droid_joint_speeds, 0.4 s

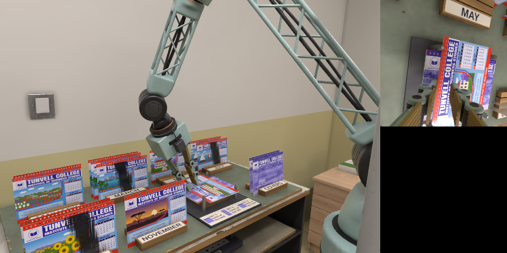R joints -27 35 123 -38 43 60, 588 128 98, 0 -47 -88, 0 -88 47, 26. Torso joints 157. Camera -147 731 498, 76 -62 -20, -63 -78 2

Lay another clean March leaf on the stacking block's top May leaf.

[0.03, -0.09, -0.23, 0.30, 0.25, -0.07, 0.95, 0.000]
